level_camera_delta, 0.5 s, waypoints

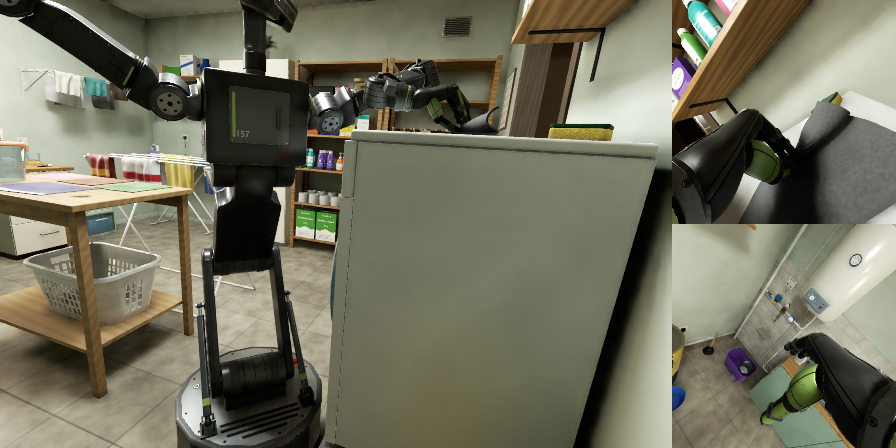R -407 -300 574, 4 97 -24, 9 -24 -97, 96, tips 15 -12 123, 21 106 124, 4 106 125, -13 107 122, -28 104 102. L 300 -67 802, 70 71 -12, -70 71 12, 5, tips 15 -28 124, 21 -48 125, 4 -47 125, -12 -48 122, -28 -50 110. Camera 1135, 1 24 97, 100 -6 0

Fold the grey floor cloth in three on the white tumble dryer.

R500500500500500500500 L500498500500500500535t500508500i500474500m500472500r500475500l500472500
